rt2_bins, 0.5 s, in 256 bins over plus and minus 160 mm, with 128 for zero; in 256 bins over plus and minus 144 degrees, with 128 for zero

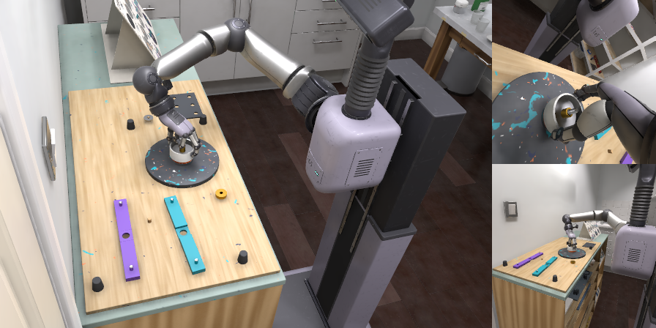R 418 -189 67, 1 1 -100, -71 71 0, 60, tips 13 2 105, 20 75 105, 6 75 105, -8 36 47. Base. Camera 615 756 898, -28 -69 -67, -95 30 9

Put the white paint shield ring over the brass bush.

0 128 128 119 128 128 128 42 127 112 128 129 137 128 128 138 129 128 128 128 128 128 128
